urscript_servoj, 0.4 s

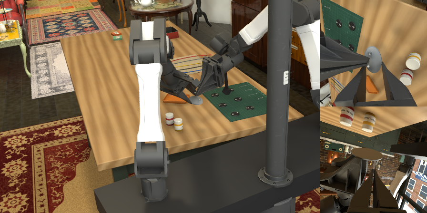R joints 19 19 115 13 19 -65, 392 -29 932, -14 95 -27, -97 -19 -16, 2. L joints 31 31 88 35 71 53, 420 -18 906, 19 -49 -85, -26 81 -52, 33. Camera -771 611 1526, 83 -35 -43, -43 -90 -9
servoj([0.3313, 0.3384, 1.9990, 0.2236, 0.3320, -1.1265]) # right
rq_move(249) # right
servoj([0.5370, 0.5387, 1.5431, 0.6107, 1.2407, 0.9317]) # left
rq_move(144) # left

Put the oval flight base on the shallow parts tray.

servoj([0.3266, 0.3416, 2.0106, 0.1992, 0.3323, -1.1248]) # right
rq_move(255) # right
servoj([0.5395, 0.5388, 1.5439, 0.6048, 1.2509, 0.9317]) # left
rq_move(160) # left
